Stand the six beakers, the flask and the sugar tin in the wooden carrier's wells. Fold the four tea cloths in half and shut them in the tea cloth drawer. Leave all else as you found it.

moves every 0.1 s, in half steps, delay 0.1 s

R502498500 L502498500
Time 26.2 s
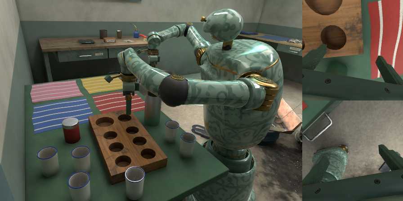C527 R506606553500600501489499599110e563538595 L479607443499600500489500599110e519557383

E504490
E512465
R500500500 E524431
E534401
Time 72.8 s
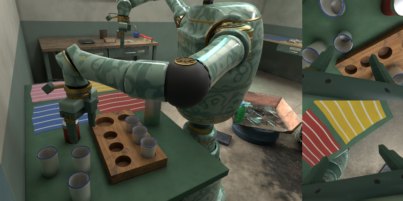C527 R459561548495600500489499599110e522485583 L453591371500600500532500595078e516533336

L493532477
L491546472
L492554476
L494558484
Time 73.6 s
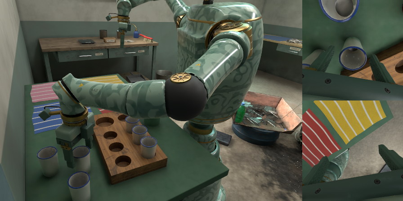C527 R459561548495600500489499599110e522485583 L451609364500600500532500595078e516541337

L500510500
hold
hold
hold
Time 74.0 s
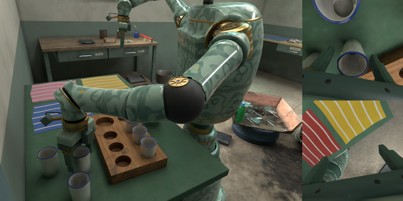C527 R459561548495600500489499599110e522485583 L451613364500600500532500595078e516543338

L502498501500500500495
hold
L503500499500500500495
L501500498
L500500500500500500495
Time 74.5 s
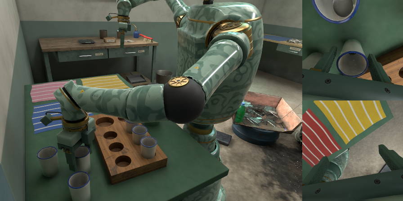C527 R459561548495600500489499599110e522485583 L451613364500600500532500595068e516543338

hold
L502498501500500500495
hold
L500498500500500500495
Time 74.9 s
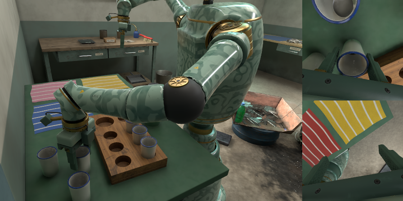C527 R459561548495600500489499599110e522485583 L451613364500600500532500595058e516543338

hold
L500500500500500500495
hold
hold
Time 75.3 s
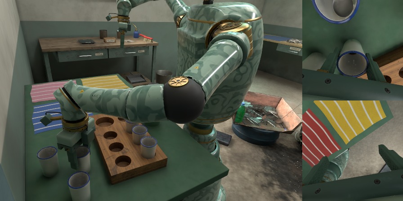C527 R459561548495600500489499599110e522485583 L451613364500600500532500595053e516543338

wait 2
L500494500
L500486500
L502470501
L504456502
L509446504
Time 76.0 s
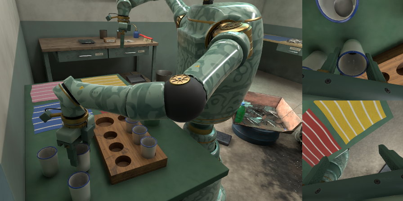C527 R459561548495600500489499599110e522485583 L451609364500600500532500595052e516541338

L514444511
L530448521
L543458532
L556474540
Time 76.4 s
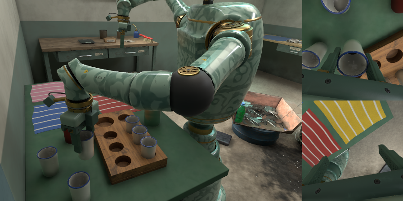C527 R459561548495600500489499599110e522485583 L455598368499600500532500595052e518536335

L562488545
L564498546
L561506545
L549514537
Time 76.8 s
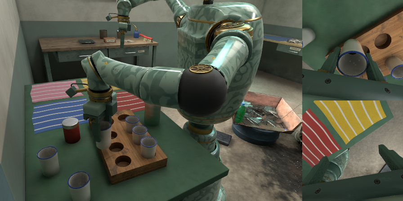C527 R459561548495600500489499599110e522485583 L467596377499600500532501595052e523534332

L535518528501500498500
L523516518
L514510509
L507504503
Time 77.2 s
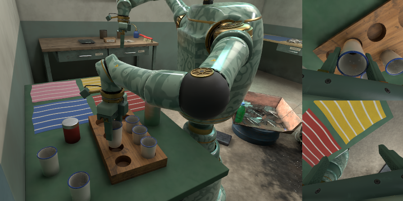C527 R459561548495600500489499599110e522485583 L474599382500600500532500595052e524536331

hold
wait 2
L500502500
L500506500
L499510502
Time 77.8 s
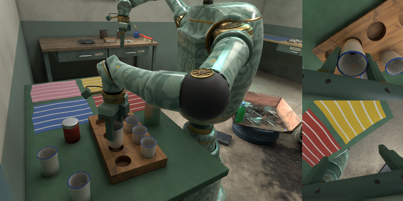C527 R459561548495600500489499599110e522485583 L474600382500600500532500595052e524536331

L499510502
L501510503
L502510501
L500510500
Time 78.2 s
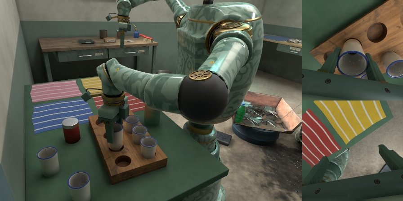C527 R459561548495600500489499599110e522485583 L474602383500600500532500595052e524537332

L501510498
L500510500
L502512501
L502510501
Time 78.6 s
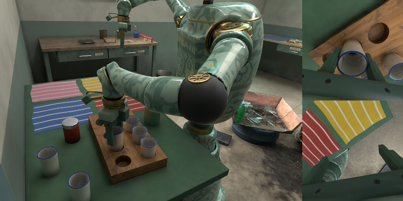C527 R459561548495600500489499599110e522485583 L474604383500600500532500595052e524538332

L501510498
L500510500
L502512501
L502510501
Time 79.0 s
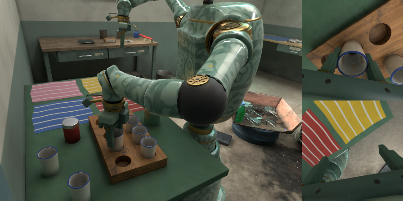C527 R459561548495600500489499599110e522485583 L474607383500600500532500595052e524539332

L500510500
L500510500
L501510498
L503510499
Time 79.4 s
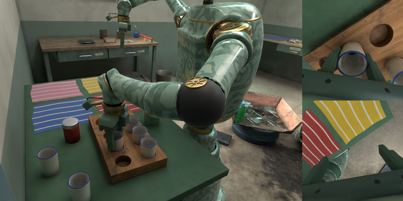C527 R459561548495600500489499599110e522485583 L474609383500600500532500595052e524541333

L500498500
L500498500
hold
hold
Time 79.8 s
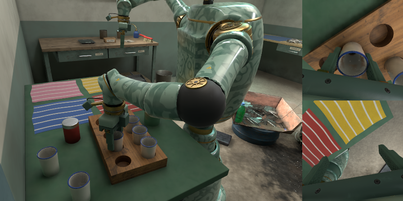C527 R459561548495600500489499599110e522485583 L474610383500600500532500595052e524541333

hold
hold
L500500500500500500520
hold
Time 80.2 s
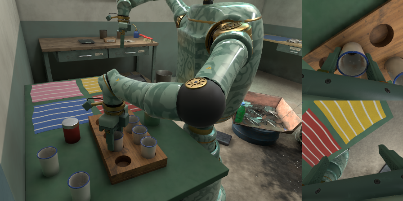C527 R459561548495600500489499599110e522485583 L474610383500600500532500595052e524541333

hold
hold
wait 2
L503490499
L501478498
